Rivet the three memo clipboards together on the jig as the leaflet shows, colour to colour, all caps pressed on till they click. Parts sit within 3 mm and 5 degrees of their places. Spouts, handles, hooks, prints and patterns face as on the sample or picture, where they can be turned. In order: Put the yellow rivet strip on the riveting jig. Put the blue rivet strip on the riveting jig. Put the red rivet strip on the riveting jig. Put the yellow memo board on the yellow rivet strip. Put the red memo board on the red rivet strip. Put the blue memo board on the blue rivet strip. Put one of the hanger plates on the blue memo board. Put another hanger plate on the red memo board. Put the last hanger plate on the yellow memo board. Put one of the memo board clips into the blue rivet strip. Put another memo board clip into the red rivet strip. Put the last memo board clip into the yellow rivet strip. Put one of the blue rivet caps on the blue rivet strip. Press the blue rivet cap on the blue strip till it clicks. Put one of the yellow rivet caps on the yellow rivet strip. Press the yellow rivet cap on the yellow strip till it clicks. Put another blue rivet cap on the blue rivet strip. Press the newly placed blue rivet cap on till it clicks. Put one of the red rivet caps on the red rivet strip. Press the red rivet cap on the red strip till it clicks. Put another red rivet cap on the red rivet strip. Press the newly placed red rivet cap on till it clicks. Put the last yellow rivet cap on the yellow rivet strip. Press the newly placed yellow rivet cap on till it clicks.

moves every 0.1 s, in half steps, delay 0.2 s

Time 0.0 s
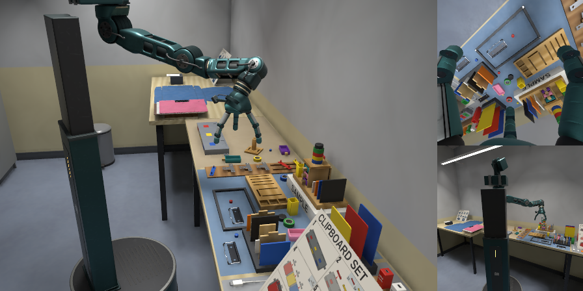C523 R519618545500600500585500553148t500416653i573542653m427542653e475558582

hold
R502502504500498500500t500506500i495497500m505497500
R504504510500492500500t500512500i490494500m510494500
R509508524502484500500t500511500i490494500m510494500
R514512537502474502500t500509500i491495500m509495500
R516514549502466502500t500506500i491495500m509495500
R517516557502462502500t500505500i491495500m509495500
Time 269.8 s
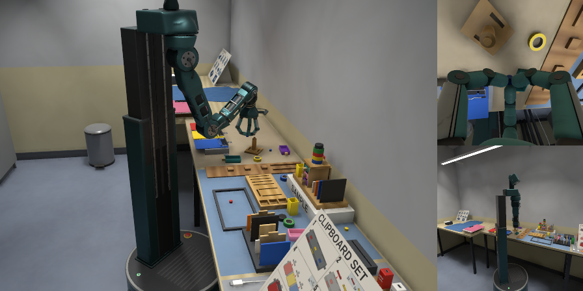C523 R535666666496598482480481404008t500488636i510506636m489506636e485641631

B443499517
B449499515
B460500512
B476500507
hold
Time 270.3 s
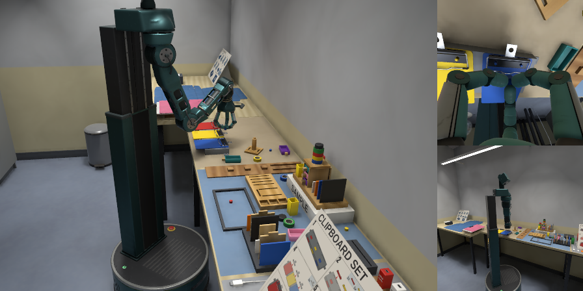C523 R507665688498598481485481403008t500488636i510506636m489506636e462641648

hold
hold
hold
hold
hold
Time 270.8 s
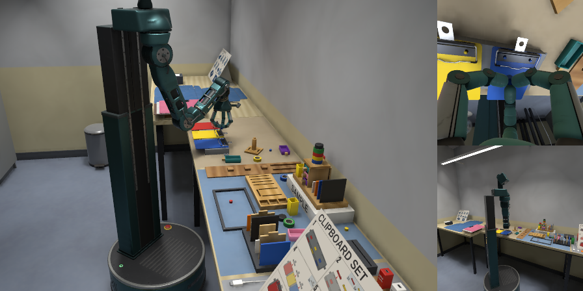C523 R507666688497598481486481403008t500488636i510506636m489506636e461641649

hold
hold
R503520499
R500538500
R497548501
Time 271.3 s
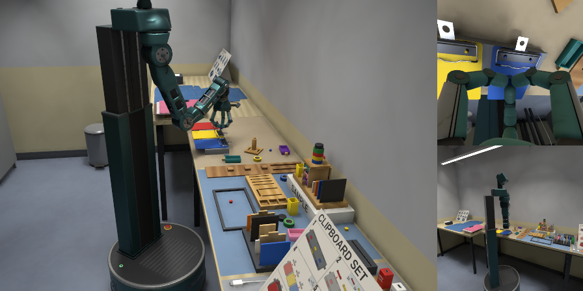C523 R507667688497598481486481403008t500488636i510506636m489506636e460641649

R499544502
R500528500
R503510499
hold
R500500500
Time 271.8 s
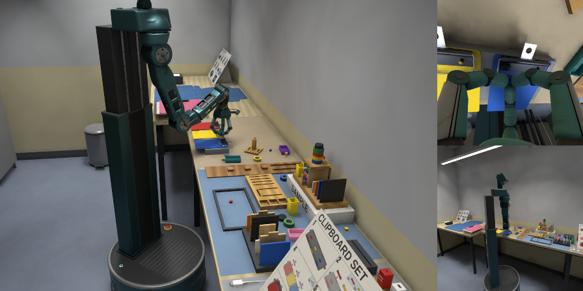C523 R506675688497598481486481403008t500488636i510506636m489506636e457643647

R500502500
R506510501
R513518501
R511518501t500507495i492496495m509493492
R504512500m509493492
R500508500m509493492
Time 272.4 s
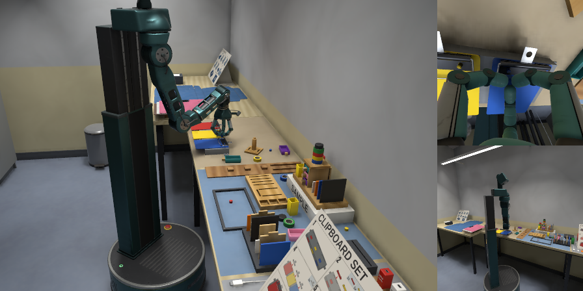C523 R508678689497598481486481403008t500488636i510506636m489506636e457643646

R500508500m509493492
R498508499m509493492
R500506500i491495493m509493492
R500504500m509493492
Rm508494493
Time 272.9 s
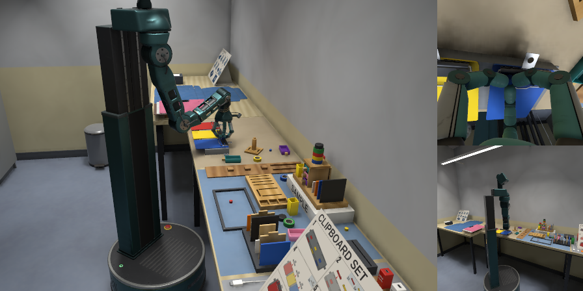C523 R508680688497598481486481403007t500488636i511506637m490506636e457643646

hold
hold
Rt500503498i495497496m504497497
R500498500t500500501i499500500m501500500
Rt500499500i501500500m499500500
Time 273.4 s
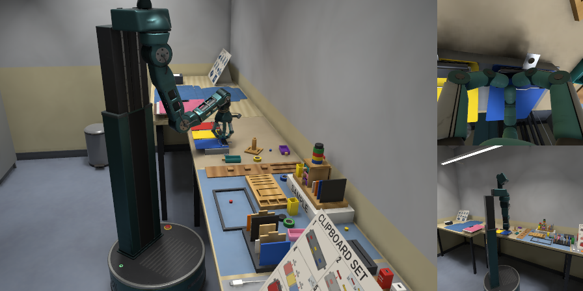C523 R508681688497598481486481403007t500488635i511506638m490506636e457643646

Rt500498500i502501500m498501500
Rt500497500i503502500m497502500
Rt500496500i505503499m496503500
Rt500496500i503502499
hold
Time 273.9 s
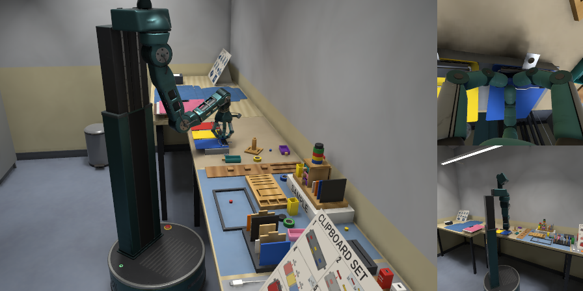C523 R508681689497598481486481403012t500485636i513508638m488507636e457643646

hold
Rt500500501
R500498500
R499496502
R499492502
R499488502
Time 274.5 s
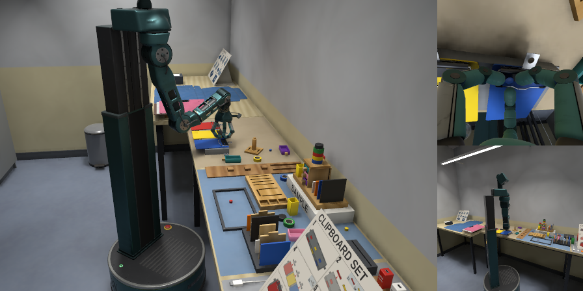C523 R508680689497598481486481403018t500482637i515509637m485509636e457643646

R500490500
R500494500
R500498500
hold
hold
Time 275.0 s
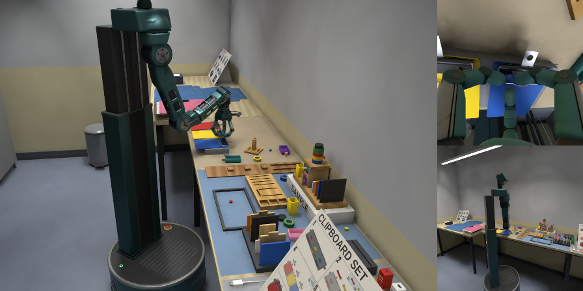C523 R508678689497598481486481403018t500482637i515509637m485509636e457643647

R500502500t500505500i495497500m504498501
hold
R500504500t500505500m504498501
R500504500t500505500i495497500m505497500
R500506500t500505500i495497500m505497500
R500508500t500505499m505497499
R498510499t500505499i495497499m505497499
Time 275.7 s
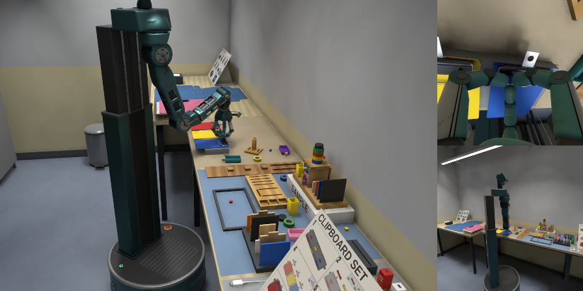C523 R508679689498598481486481403005t500490637i509505637m491505637e457643646

R497512497t500502498i496498497m504498497
R495518496t500503498
R494526493t500509493i487493489m513493489
R493532492t500515489i479488481m521488481
R492538490t500517486i475486476m524486476
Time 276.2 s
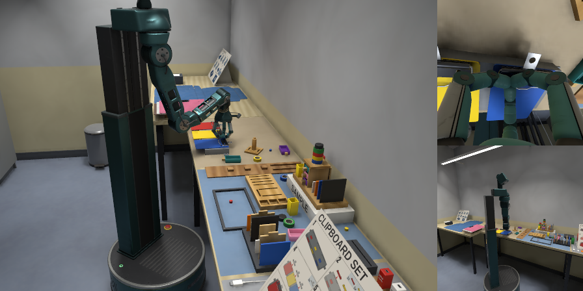C523 R508681689499598482486482403000t500494635i508504635m493504635e456643646

R493536490
R493536492i477487478
hold
Rm524486478
Rt500516488i477487479m523487479
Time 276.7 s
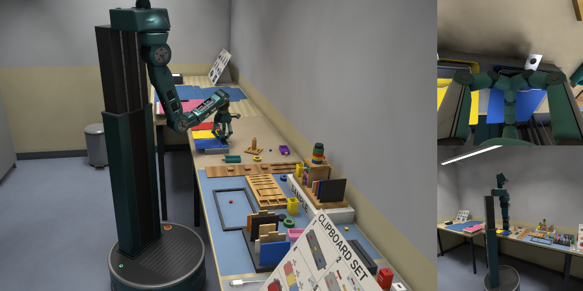C523 R508682689500599483486483403000t500494634i506504634m493504634e456643645

R494526493t500508493i486492487m514492487
R498516495t500490500i505503498m496503498
R506496492497498503500t500478504i519511502m482511502
R516474485497496501500t500478506i520512504m480512504
R530460472498492499500t500482505
R544464457496488498500t500492501
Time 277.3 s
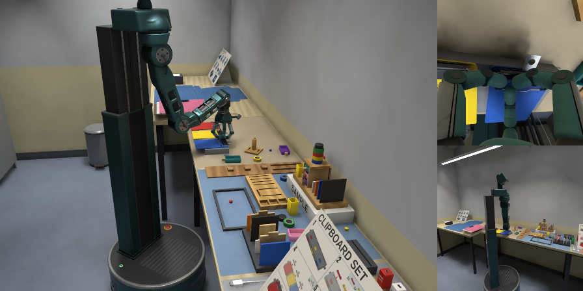C523 R509680687498598481487481403030t500476637i520511635m481511635e457643646

R556480440497486497500t500497500
R563496430497484497500t500500499
R566504423496480498500t500501499
R566506420496480498500
R564508419497480497500
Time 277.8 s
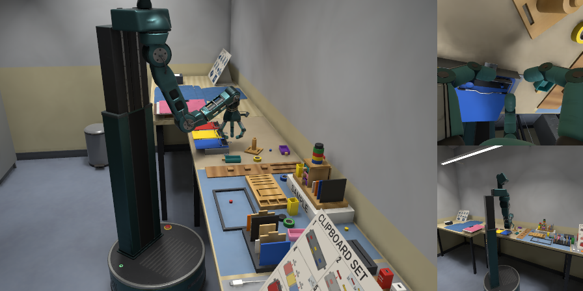C523 R525676670503598479502478402045t500469637i526515636m473515637e466641643

R559508419497482497500
R554506426495484496500
R546504438497486497500
R534502456499488497500
R522502471499492497500
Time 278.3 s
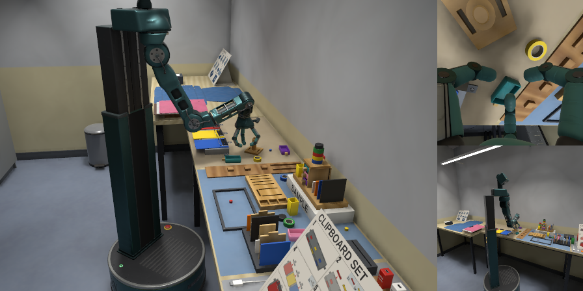C523 R540677651509597478516477404045t500469637i527515636m473515637e474638638

hold
R502500496
R500500500
hold
B501500500
B509500499
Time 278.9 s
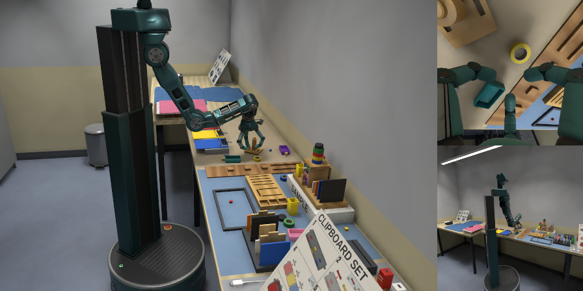C523 R542677648511597478518476405045t500469637i527515636m473515637e476637636

B523500497
B539500493
B550499490
B557499488
B557499490
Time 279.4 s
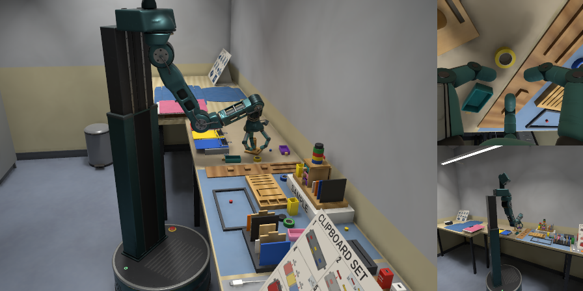C523 R556677638511597477516476404045t500469637i527515636m473515637e488637629

B552499493
B540500494
B526500497
B510500497
B501500490
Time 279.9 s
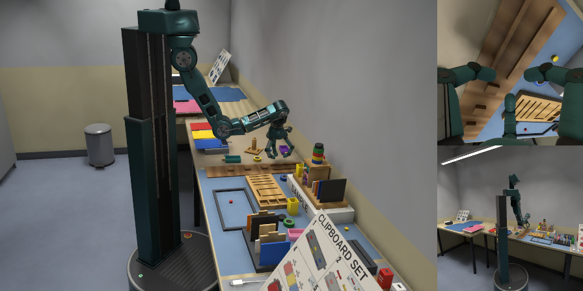C523 R575678623510597477514476404045t500469637i527515636m473515637e508637614

B498500482
B499500481
hold
hold
hold
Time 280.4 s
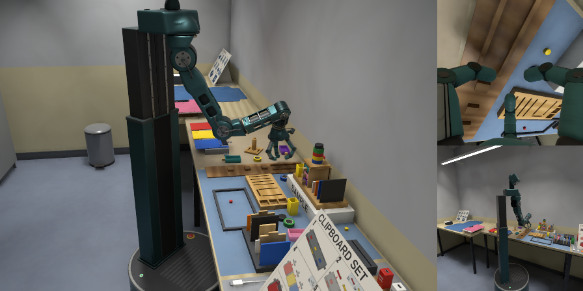C523 R574677618509597477509476403045t500469637i527515636m473515637e507637612

hold
hold
hold
hold
R508504490501498503500
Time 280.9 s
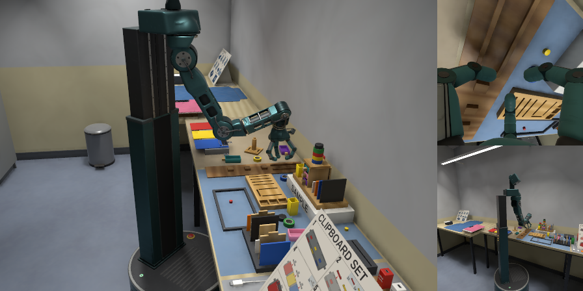C523 R574677618509597477510476403045t500469637i527515636m473515637e508637612

R518508481501496503500
R532512465502490505500
R544518450502486505500
R552520440504484506500
R549522441504486506500
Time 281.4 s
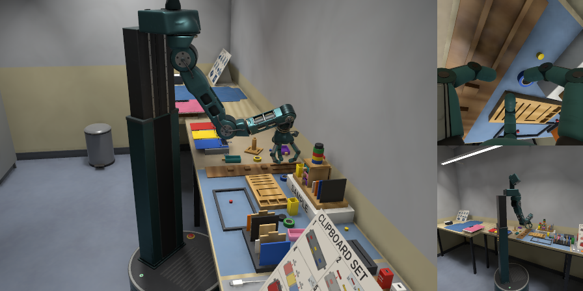C523 R580680611507597479517478404045t500469637i527515636m473515637e514633609

R538516454502490505500
R524510470501492503500
R511502487
hold
R500500500500500500500
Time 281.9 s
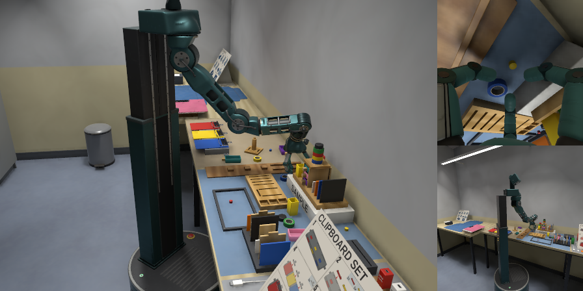C523 R588684601505598482526481405045t500469637i527515636m473515637e524625603

hold
hold
R500502500t500504500i498499500m503498500
R502504501t500510500i493496500m508496500
R504506501t500512500i490494500m510494500
R508506503t500504497i494496496m506496496
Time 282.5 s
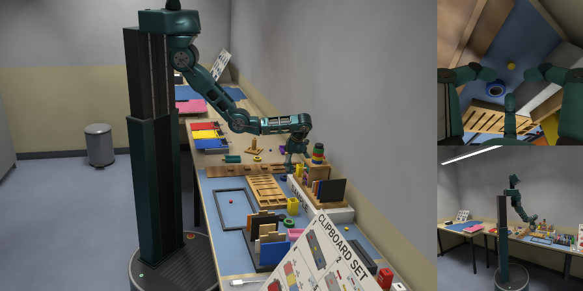C523 R589684601505598482526481405034t500476637i523513637m478513637e525625603

R508508503t500498500i499499500m501499500
R508510503t500500501i497499501m502499501
R508510501t500502501m502499502
R508510501t500504500
R506516502t500507495i490494493m510494493
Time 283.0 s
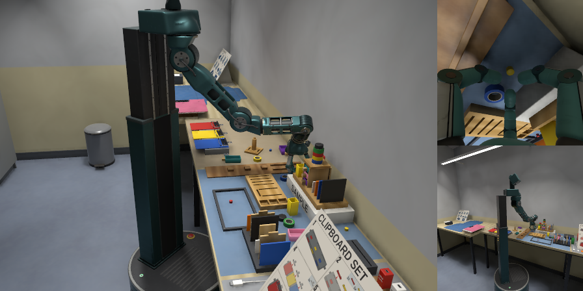C523 R590686602505598481526481405024t500479637i517510637m483510637e527623603

R502520501t500501500i499500500m501500500
R502518501t500500501
R500514500
R500508500
hold
